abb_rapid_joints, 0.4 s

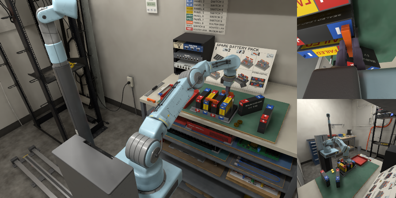R joints -2 67 -33 38 1 96 -136, 762 -89 126, 0 0 -100, 100 0 0, 11. Torso joints 581. Base. Camera -372 -425 836, 64 55 -54, 60 -79 -9
MoveAbsJ [-2.0,67.0,-32.7,38.2,1.1,95.8,-136.5], vmax, fine, tool0;
g_MoveTo 10.5;
Set_torso [581.0];
Set_base [0.0,0.0,0.0];

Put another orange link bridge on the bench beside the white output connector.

MoveAbsJ [-1.6,65.6,-32.8,35.7,-1.5,100.6,-137.7], vmax, fine, tool0;
g_MoveTo 0.3;
